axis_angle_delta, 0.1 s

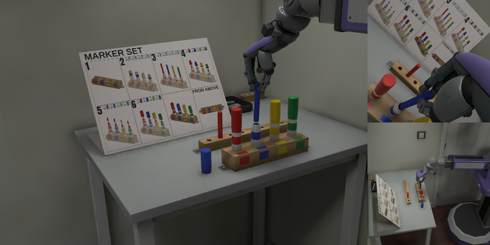R 670 -19 190, 0 0 -100, 98 17 0, 6, tips 15 36 122, 24 57 121, 7 57 123, -8 30 72, -17 31 65. Base. Camera -84 503 425, 87 -37 -33, -41 -91 -5

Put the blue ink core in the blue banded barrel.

position: 0.0 -0.1 -0.6; rotation: -0.96 -0.28 0.05 0.1; gripper: 0.0; thumb: 0.0 0.4 -0.1; index: 0.0 -0.2 -0.1; middle: 0.0 -0.2 -0.1; ring: 0.0 0.0 -0.1; little: 0.1 0.0 0.1
base: 0.0 0.0 0.0
